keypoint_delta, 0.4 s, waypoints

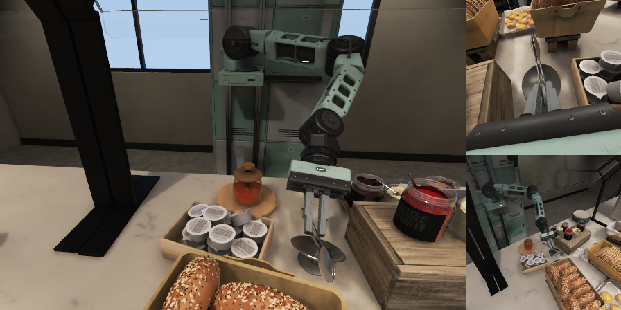R 146 299 336, -22 54 -81, -97 -8 21, 12. Camera 368, 0 42 91, 100 0 0

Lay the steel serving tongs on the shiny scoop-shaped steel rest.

R499506497488498502512500497
